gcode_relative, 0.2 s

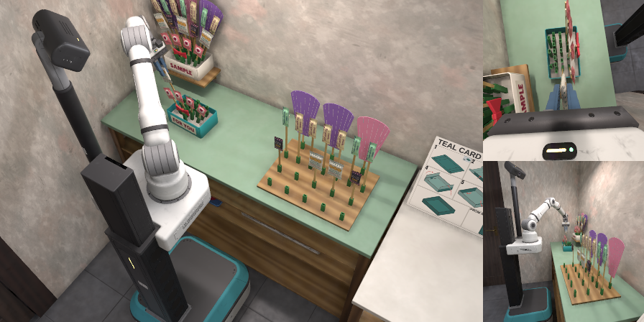R 514 378 239, -2 -39 -92, -100 8 -1, 12. Base. Camera -595 -819 1566, 50 37 -78, 54 -84 -5

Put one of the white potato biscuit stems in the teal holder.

G91 G1 X-0.9 Y-1.6 Z-4.2 A0.0 B0.0 C0.0 S8.7
